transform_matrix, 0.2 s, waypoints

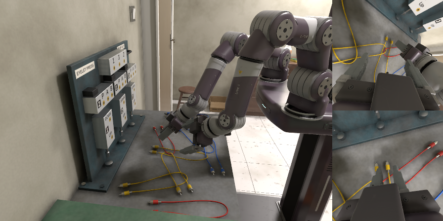R 565 113 74, 64 -4 -77, -6 -100 1, 28. L 460 234 139, 64 -44 -63, 0 -82 57, 94. Base. Camera 426 961 592, 13 -90 -42, -99 -14 0
right matrix: 0.765 -0.058 0.641 0.565 -0.041 -0.998 -0.041 0.113 0.643 0.005 -0.766 0.074; gripper: 0.028
left matrix: 0.770 0.004 0.638 0.460 0.367 -0.821 -0.438 0.234 0.522 0.572 -0.633 0.139; gripper: 0.094
base: 0.000 0.000 0.000

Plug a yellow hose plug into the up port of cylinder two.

right matrix: 0.766 -0.061 0.640 0.566 -0.043 -0.998 -0.044 0.114 0.641 0.007 -0.767 0.073
left matrix: 0.769 0.003 0.639 0.460 0.367 -0.822 -0.437 0.234 0.524 0.570 -0.633 0.139
